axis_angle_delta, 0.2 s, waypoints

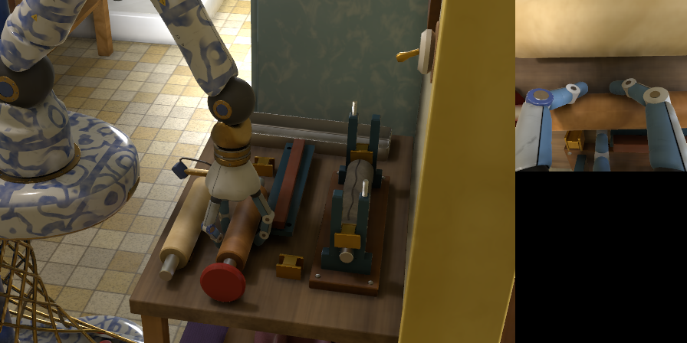R 445 -61 23, 0 -5 -100, 50 87 -4, 48, tips 0 -29 145, 24 8 144, -35 22 148. Base. Camera 726 -1081 840, -19 82 -55, 97 22 0

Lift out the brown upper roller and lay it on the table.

position: 0.0 0.0 0.0; gripper: 8.3; thumb: 0.0 -2.0 0.1; index: 1.9 1.6 0.2; middle: -1.1 0.5 -0.1
base: 0.0 0.0 0.0
